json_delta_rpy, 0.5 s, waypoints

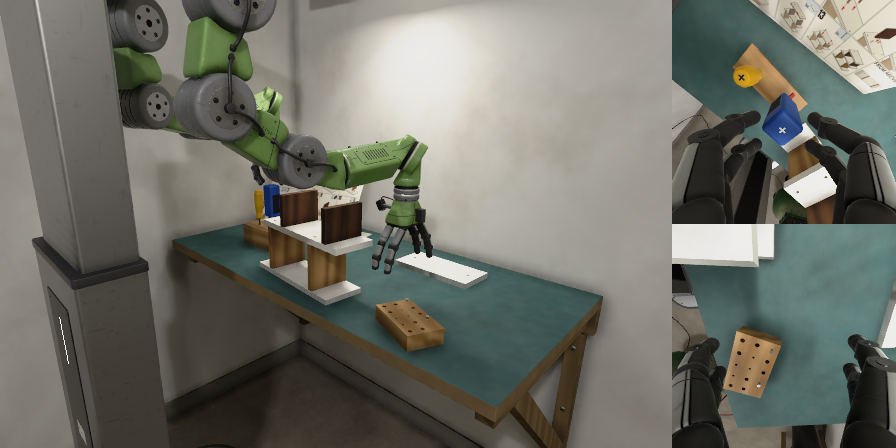R 497 -243 130, 0 0 -100, 100 -4 0, 126, tips 19 -79 144, 18 79 144, -18 79 144, -18 -79 144. L 537 340 242, 0 0 -100, 71 -71 0, 52, tips 18 34 147, 18 -34 147, -18 -34 147, -18 34 147. Base. Camera -304 -826 503, 67 69 -28, 71 -70 0

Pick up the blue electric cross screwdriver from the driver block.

{"right": {"position": {"x": 0.0, "y": 0.0, "z": -0.1}, "thumb": {"thumb_x": 0.0, "thumb_y": 0.6, "thumb_z": -0.3}, "index": {"index_x": 0.0, "index_y": -0.1, "index_z": 0.1}, "middle": {"middle_x": 0.0, "middle_y": -0.8, "middle_z": -0.2}, "ring": {"ring_x": 0.0, "ring_y": 0.4, "ring_z": 0.8}}, "left": {"position": {"x": 0.1, "y": 0.1, "z": -103.8}, "rotation": {"roll": 0.0, "pitch": 0.1, "yaw": -0.5}, "thumb": {"thumb_x": 0.0, "thumb_y": 0.1, "thumb_z": 0.0}, "index": {"index_x": 0.0, "index_y": -0.2, "index_z": 0.0}, "middle": {"middle_x": 0.0, "middle_y": -0.1, "middle_z": -0.1}, "ring": {"ring_x": 0.0, "ring_y": 0.1, "ring_z": -0.1}}}
